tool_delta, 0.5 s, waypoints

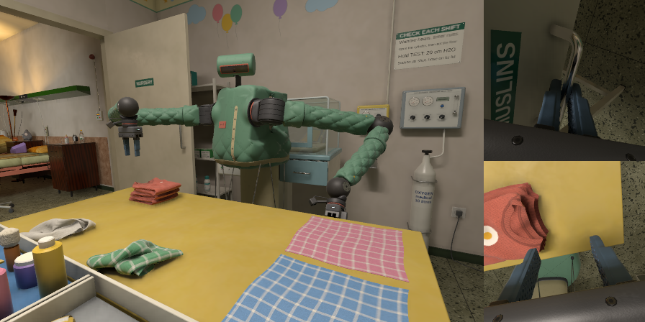R -505 130 1112, 0 100 0, -87 0 50, 59. L 303 423 809, -32 77 -56, 38 64 67, 10. Base. Camera 1143, 0 16 99, 100 2 0

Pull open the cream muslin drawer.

R500500500 L499534471501500501490 B500500499
